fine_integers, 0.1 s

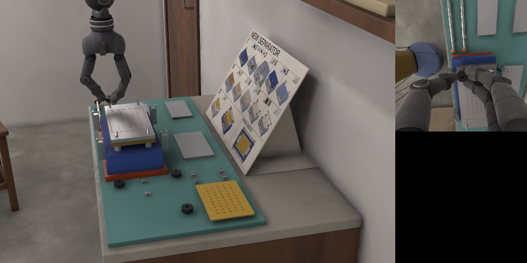R 574 118 149, -1 0 -100, 100 -9 -1, 13, tips 0 -19 176, 15 17 177, -15 16 179. Base. Camera 577 -1286 650, 15 90 -41, 98 -18 -2
57444,11817,14865,-23215,-21124,77,1252,0,-1852,17616,1517,1732,17708,-1517,1567,17877,0,0,0

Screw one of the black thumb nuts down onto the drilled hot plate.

57427,11781,14411,-23221,-21128,73,0,0,-990,17300,1517,1134,17534,-1517,601,17549,0,-1,0
